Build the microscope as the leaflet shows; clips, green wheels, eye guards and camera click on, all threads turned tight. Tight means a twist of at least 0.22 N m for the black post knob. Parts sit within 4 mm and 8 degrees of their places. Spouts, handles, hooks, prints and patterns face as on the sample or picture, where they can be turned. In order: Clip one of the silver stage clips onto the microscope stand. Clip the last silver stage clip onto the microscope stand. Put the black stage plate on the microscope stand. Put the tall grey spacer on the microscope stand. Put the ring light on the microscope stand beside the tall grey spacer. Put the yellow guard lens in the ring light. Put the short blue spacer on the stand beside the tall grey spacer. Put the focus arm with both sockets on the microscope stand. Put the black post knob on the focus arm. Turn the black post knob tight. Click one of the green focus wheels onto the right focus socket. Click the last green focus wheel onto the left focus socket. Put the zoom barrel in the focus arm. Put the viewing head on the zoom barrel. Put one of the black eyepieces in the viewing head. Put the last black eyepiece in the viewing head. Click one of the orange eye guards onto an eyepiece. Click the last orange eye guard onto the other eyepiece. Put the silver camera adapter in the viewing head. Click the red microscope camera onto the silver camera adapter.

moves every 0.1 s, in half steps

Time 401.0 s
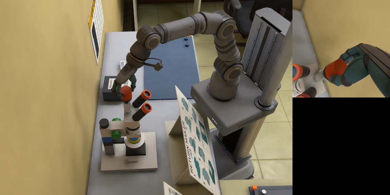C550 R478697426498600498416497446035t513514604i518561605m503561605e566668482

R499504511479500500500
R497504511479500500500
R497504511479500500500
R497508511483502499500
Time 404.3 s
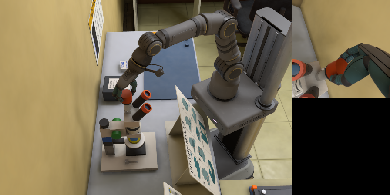C550 R478702426496600500416497446034t512515604i518561605m503562604e567667482

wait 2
R496522501
R499514502
R499506502
R499500502t503529491i499481494m501490497
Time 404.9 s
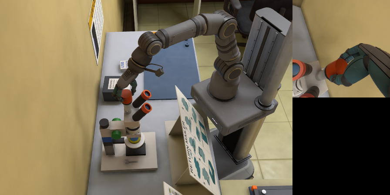C550 R478702426497600501416497446034t512515604i518561605m503562605e567667482

R499500502t501510498i500493499m500496499
Rt500499500i500501500m500501500
Rt500499500i500501500
Rt500499500i500502500m500502500
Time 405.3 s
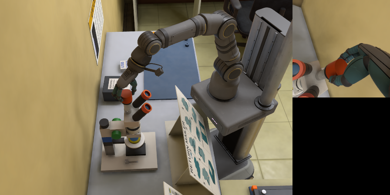C550 R478702426497600501416498446038t512513604i518563605m503563605e567667482

Rt500499500i500502500m500502500
Rt500495500i500505500m500506500
Rt500492500i499509500m500509500
Rt500494500m500507500
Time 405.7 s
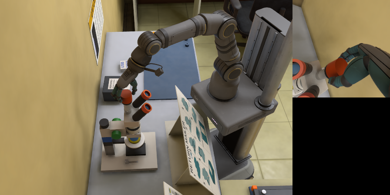C550 R478702426498600501416498446044t512510604i518566605m503567605e567667482

Rt500498500i500504500m500503500
hold
Ri500499500
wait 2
R500482500
R502460501t501498500i500503500m500503500
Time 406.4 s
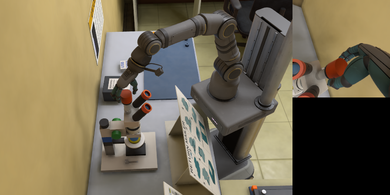C550 R478701426498600501416498446053t512507604i518572605m503572605e566667482

R512432507t501492500i500508500m500508500
R523414514i500509500m500508500
R531406520t500493500i500506500
R536408523t500497500
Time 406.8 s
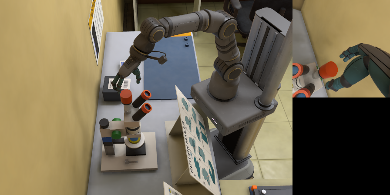C550 R482688428497600501416498446068t513499604i518580605m503579605e567667482

R533420522
R528434519
R518452513
R511468509
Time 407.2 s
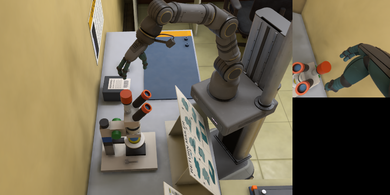C550 R487676431497600501416498446070t513498604i518580605m503580605e568667482

R506482505
hold
hold
hold
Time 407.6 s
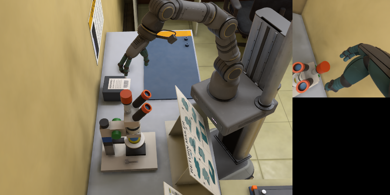C550 R488673432497600501416498446070t513498604i518580605m503580605e567667482

hold
hold
hold
hold
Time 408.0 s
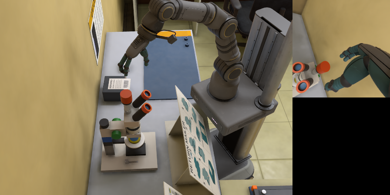C550 R488673432497600501416498446070t513498604i518580605m503580605e567667482

hold
hold
hold
hold
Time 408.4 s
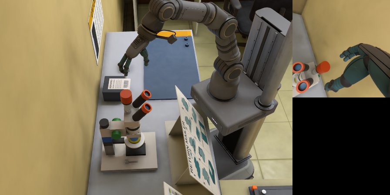C550 R488673432497600501416498446070t513498604i518580605m503580605e567667482

done
